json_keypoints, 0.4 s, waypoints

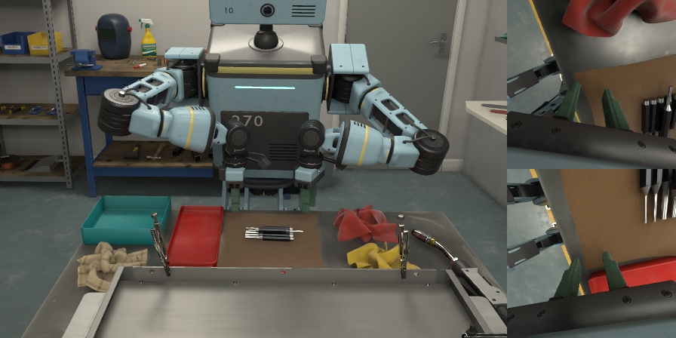R 285 -76 36, 0 0 -100, 100 0 0, 34. L 285 131 38, 0 1 -100, 90 -43 0, 35. Base. Camera 1607 13 659, -93 -3 -36, -3 100 1
{"right": {"points": [285.7, -76.3, 156.4, 258.5, -76.2, 36.4, 312.4, -76.0, 36.3]}, "left": {"points": [284.4, 130.2, 158.5, 309.6, 119.0, 38.5, 259.8, 142.6, 38.5]}, "base": [0.0, 0.0, 0.000]}

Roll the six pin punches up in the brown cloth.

{"right": {"points": [293.6, -85.4, 142.1, 266.4, -85.3, 22.2, 320.3, -85.1, 22.1]}, "left": {"points": [287.4, 138.5, 142.6, 315.1, 139.0, 22.7, 260.0, 139.2, 22.6]}, "base": [-0.1, -0.1, 0.000]}
